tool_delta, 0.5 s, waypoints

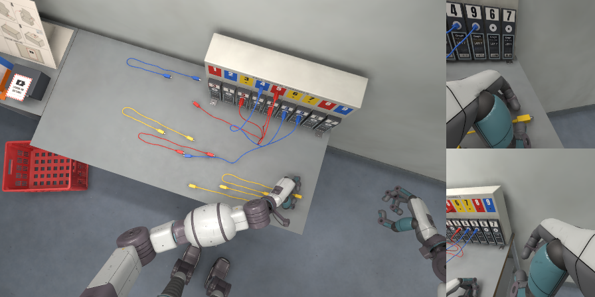R 495 1023 -25, -57 81 18, 38 7 92, 13, tips 24 35 133, 26 82 135, 9 54 92. L 283 1279 11, 57 80 -18, -30 0 -96, 13, tips 24 -34 134, 26 -82 135, 9 -54 93. Base. Camera 1286, -1 99 15, 100 1 0

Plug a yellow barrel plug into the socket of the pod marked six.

R500499500500500500501t500499500i500501500m500500500 L495500511500500500501t500500500i500500500m500500500 B500500500
